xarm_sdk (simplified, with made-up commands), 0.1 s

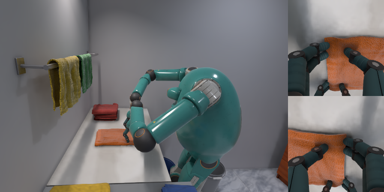R 412 -24 799, 5 8 -100, -95 -30 -7, 29, tips 0 -24 145, 12 22 146, -12 22 147. L 373 104 801, 8 -4 -100, 96 29 7, 29, tips 0 25 146, 12 -20 145, -12 -23 147. Base. Camera 170 946 1356, 16 -94 -29, -98 -19 6
right.set_servo_cartesian([412.1, -24.5, 798.6, -176.0, 3.5, -72.2])
right.set_gripper_position(198)
right.move_thumb(0.0, -24.2, 145.0)
right.move_index(11.5, 22.2, 146.0)
right.move_middle(-11.5, 22.5, 146.9)
left.set_servo_cartesian([373.1, 103.6, 800.5, 176.1, 3.6, 106.4])
left.set_gripper_position(196)
left.move_thumb(0.0, 24.6, 145.7)
left.move_index(11.5, -20.4, 145.0)
left.move_middle(-11.5, -22.6, 146.8)
base.move(0.0, 0.0, 0.0)

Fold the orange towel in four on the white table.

right.set_servo_cartesian([413.6, -24.2, 793.6, -176.2, 3.6, -72.1])
right.set_gripper_position(140)
right.move_thumb(0.0, -20.7, 146.0)
right.move_index(11.5, 18.7, 147.0)
right.move_middle(-11.5, 16.2, 146.9)
left.set_servo_cartesian([376.9, 105.1, 795.6, 175.8, 3.6, 106.4])
left.set_gripper_position(140)
left.move_thumb(0.0, 18.9, 145.7)
left.move_index(11.5, -18.9, 147.1)
left.move_middle(-11.5, -17.8, 146.8)
base.move(-0.1, 0.0, 0.0)
